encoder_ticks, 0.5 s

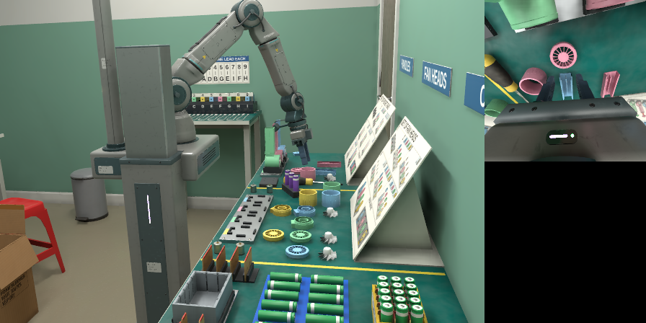R joints 54 43 -7 117 -17 11 -125, 279 -433 852, -3 -22 -97, 99 -12 0, 42. Torso joints 582. Base. Camera -1434 -548 1285, 95 20 -24, 20 -98 -4
2658,2540,1966,3375,1851,2169,626,42,582,0,0,2048

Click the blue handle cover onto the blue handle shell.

2658,2600,1959,3349,1845,2135,637,42,582,0,0,2048
